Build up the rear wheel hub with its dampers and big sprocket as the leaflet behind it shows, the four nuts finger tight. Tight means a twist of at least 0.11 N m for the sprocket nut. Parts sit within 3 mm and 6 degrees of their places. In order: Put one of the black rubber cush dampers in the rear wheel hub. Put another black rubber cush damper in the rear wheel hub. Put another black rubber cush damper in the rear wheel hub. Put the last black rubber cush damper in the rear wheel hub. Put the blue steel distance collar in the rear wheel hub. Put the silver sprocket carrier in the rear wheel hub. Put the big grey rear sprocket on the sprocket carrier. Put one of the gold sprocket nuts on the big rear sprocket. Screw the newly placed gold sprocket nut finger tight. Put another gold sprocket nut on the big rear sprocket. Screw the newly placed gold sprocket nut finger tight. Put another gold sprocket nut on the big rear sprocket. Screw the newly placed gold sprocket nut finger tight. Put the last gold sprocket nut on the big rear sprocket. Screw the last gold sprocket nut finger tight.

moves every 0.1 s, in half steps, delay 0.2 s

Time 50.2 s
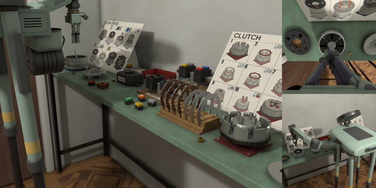C518 R410547640500600500559500419000e375514560

B508472500
B506478500
B504488500
hold
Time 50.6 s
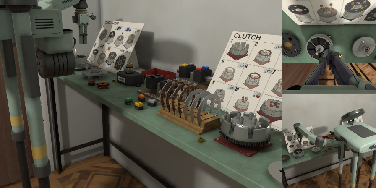C518 R420547632500600500559500419000e384514553

hold
hold
hold
hold
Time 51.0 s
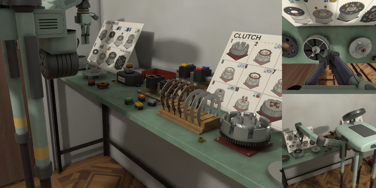C518 R423547630500600500559500419000e387514551

hold
R514500482500500500536
R533500463
R554498439
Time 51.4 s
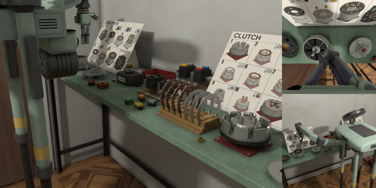C518 R422547630500600500559500419000e387514551

R570500420
R581500408
R585500402498498500500
R585498402
